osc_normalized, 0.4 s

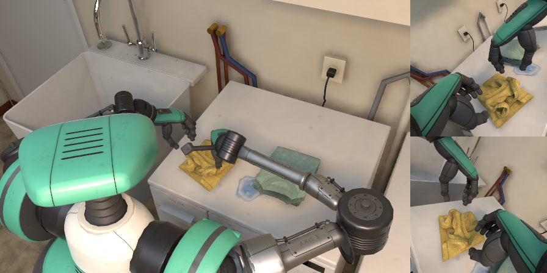R 445 4 958, 5 16 -99, 83 54 13, 37, tips 15 21 124, 21 72 125, 4 73 125, -12 73 122, -28 75 109. L 458 126 960, 3 -22 -98, -87 48 -13, 36, tips 15 -21 124, 21 -73 125, 4 -73 125, -13 -74 122, -28 -75 110. Base. Camera -197 -417 1831, 57 40 -71, 50 -86 -9

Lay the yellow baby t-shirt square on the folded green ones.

[0.148, -0.094, 0.113, -0.019, 0.108, -0.073, 0.12, 0.003, -0.006, 0.000, 0.000, 0.022, 0.000, 0.000, 0.012, 0.000, 0.000, 0.020, 0.000, 0.000, 0.023, 0.000, 0.124, 0.065, 0.106, 0.060, 0.095, -0.015, 0.11, -0.001, 0.018, 0.000, 0.000, -0.008, 0.000, 0.000, -0.024, 0.000, 0.000, -0.012, 0.000, 0.000, -0.020, 0.000, 0.000, 0.000, 0.000]
